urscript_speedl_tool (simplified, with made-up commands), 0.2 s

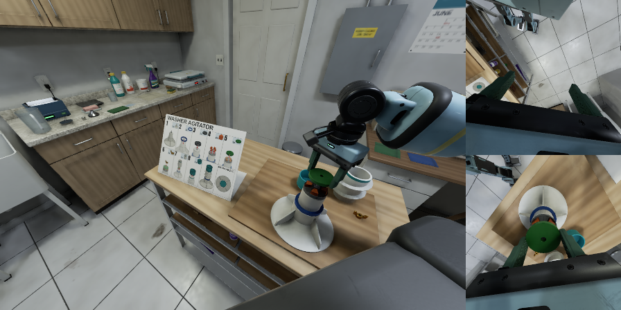R 253 313 317, 0 100 0, -44 0 90, 63. L -331 138 14, 0 100 0, -96 0 -30, 110. Base. Head -17 37. Camera 562, 0 60 80, 100 0 0

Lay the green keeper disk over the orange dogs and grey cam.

right: speedl(in_tool([0.004, -0.004, 0.016, 0.00, 0.00, 0.00]), a=5)
right: rq_move(120)
left: speedl(in_tool([0.000, 0.000, 0.000, 0.00, 0.00, 0.00]), a=5)
left: rq_move(0)
set_base([0.000, 0.000, 0.00])
set_head([0.00, 0.00])
